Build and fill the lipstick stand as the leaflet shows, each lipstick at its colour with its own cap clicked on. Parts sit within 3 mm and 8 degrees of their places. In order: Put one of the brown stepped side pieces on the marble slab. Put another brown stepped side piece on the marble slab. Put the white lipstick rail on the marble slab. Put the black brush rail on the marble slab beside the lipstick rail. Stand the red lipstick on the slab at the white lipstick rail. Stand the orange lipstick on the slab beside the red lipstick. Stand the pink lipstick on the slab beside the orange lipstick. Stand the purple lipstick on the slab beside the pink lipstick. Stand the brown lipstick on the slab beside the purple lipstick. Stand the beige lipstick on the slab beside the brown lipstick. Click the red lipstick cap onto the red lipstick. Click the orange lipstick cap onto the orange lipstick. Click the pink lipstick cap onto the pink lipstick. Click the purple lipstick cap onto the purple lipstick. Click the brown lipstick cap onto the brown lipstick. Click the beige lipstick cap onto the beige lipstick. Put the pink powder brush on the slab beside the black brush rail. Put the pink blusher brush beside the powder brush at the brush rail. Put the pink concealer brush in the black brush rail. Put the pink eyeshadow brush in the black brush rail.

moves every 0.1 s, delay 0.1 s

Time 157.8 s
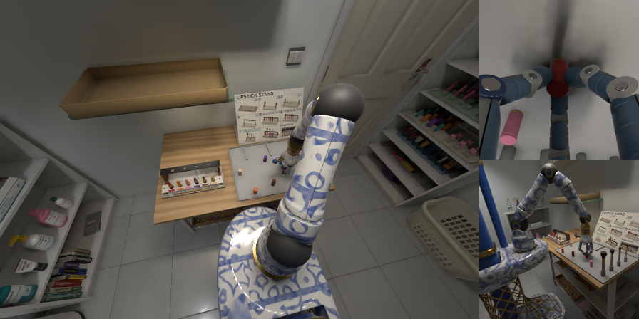C553 R568678366500600499516501599015t500484646i512507646m486508646e556548321 E489554

R493471499
R486463497500499500500
R474463495i483490489m516491490
R464466494500498500500t500515492i480489487m519490488e483481475
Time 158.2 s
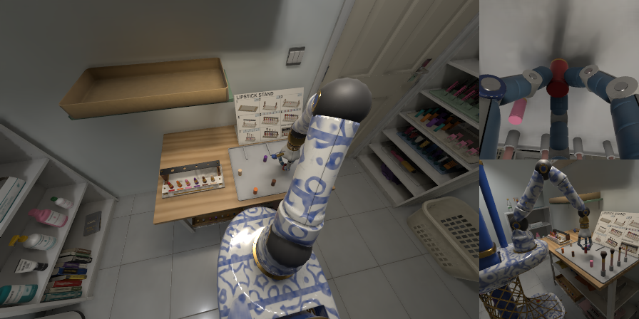C553 R561663365500600500515500599015t500484646i512507646m486508646e550540312 E489554

R456474493t500516491i478487485m521488486
R453481492499498501500t500517491
R449487491499498501500
R448491491
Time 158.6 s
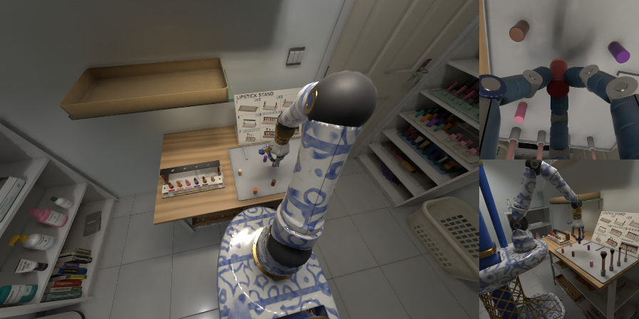C553 R544655363500600500513500599014t500484646i512507646m486508646e542535304 E489554

R448495491500498500500
R448498491t500514492i480488487m518489488
R447499491500498501500t500511494i484490490m515491491
R447499491t500512494i483490490m516491491
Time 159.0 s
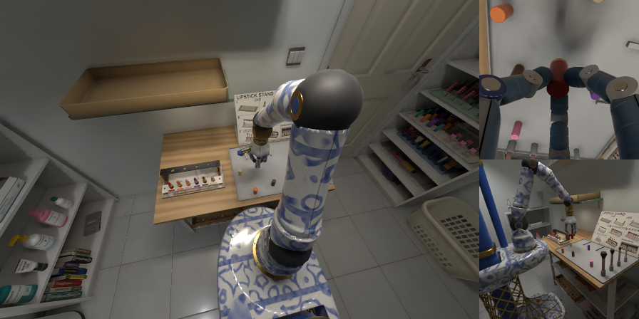C553 R522653359501600500510500599014t500484646i512507646m486508646e534534302 E489554

R448500491499498501500i484491490m515492491
R448500490t500513494i483490490m516491491
R448500491500498501500t500515493i480489488m518490489
R447500490t500512494i484491490m515492491
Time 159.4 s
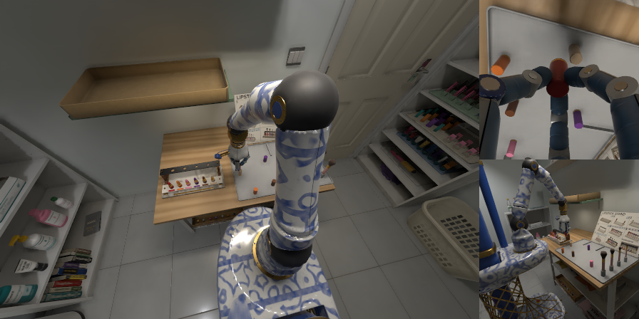C553 R499653355501600500508500600015t500484646i512507646m486508646e526535303 E489554

R447500491500498501500t500513494i483490490m516491491
R448500491500498501500t500515493i480489488m518489489
R449499491500498501500t500512494i484491490m515491491
R449499490500498501500t500513493i483490489
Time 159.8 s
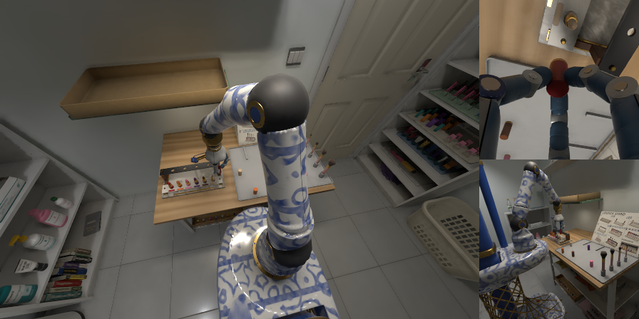C553 R474653351501600500505500600015t500484646i512507646m486508646e517538306 E489554

R448500490t500512494i484491490
R447500491500498501500t500513493i483490489m516491490
R447500491t500512494i484491490m515492491
R448500491501498501500t500513494i483490490m516491491e474517507
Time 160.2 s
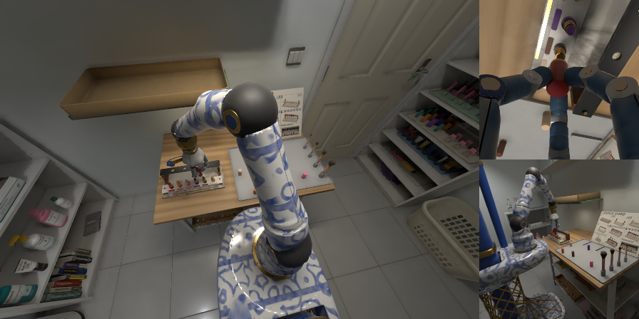C553 R454653348501600500502500600015t500484646i512507646m486508646e505544309 E489554

R449499491501498501500t500515493i481489488m518490489
R449500491500498501500t500517491i479488486m520488487
R453502491i478487485m521488486
R458504492
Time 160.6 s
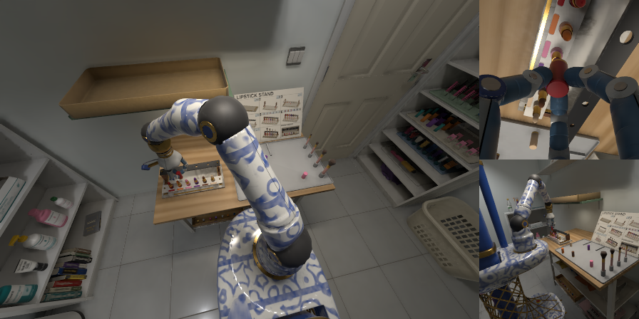C553 R431653344501600500500500600014t500484646i512507646m486508646e493552311 E489554

R471509495501499501500
R484514498
R493511500t500515492i481489487m518490488
R498505500t500512494i484491491m515492492
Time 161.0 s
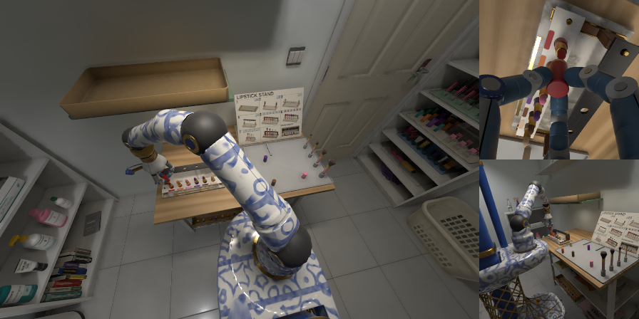C553 R420658343501600501499499600014t500484646i512507646m486508645e486559311 E489554

R501501500500500500500
hold
Ri484490490
hold
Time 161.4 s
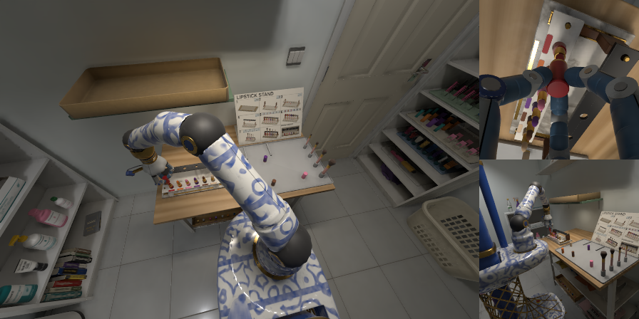C553 R420658343501600501499499600015t500484646i512507646m486508646e486559312 E489554

R500500500
R499501500499500500500
R498502501499500499500
R499504501
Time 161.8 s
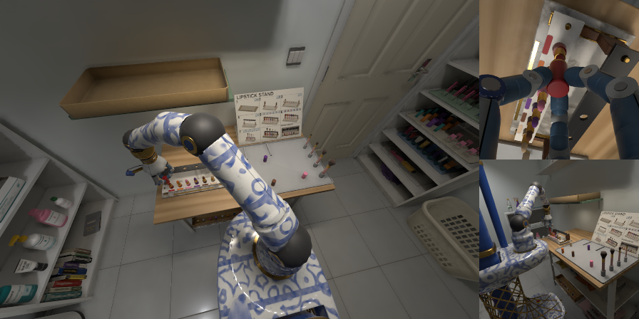C553 R420658343501600500499500600015t500484646i512507646m486508646e485560312 E489554

R500505500
R500505500
R500505500
R500505500
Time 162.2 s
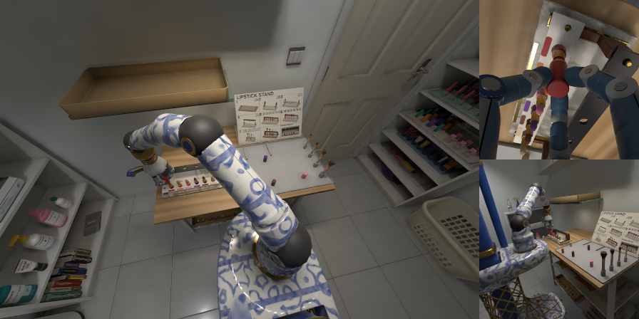C553 R420661343502600500499500600015t500484646i512507646m486508646e485561313 E489554

R500505500
R500505500
R500505500
R500505500
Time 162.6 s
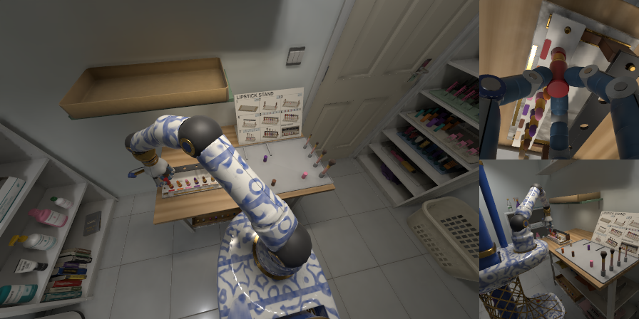C553 R420663343502600500499500600015t500484646i512507646m486508646e484562313 E489554

R500505500
R500505500
R501504500
R501505500
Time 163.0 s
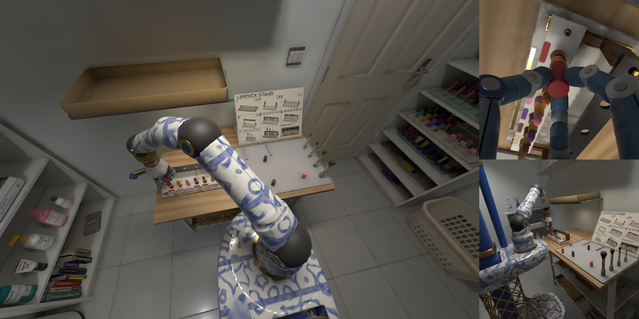C553 R420665343502600500499500600015t500484646i512507646m486508646e483563313 E489554

R500505500
R500505500
R500505500
R500505500
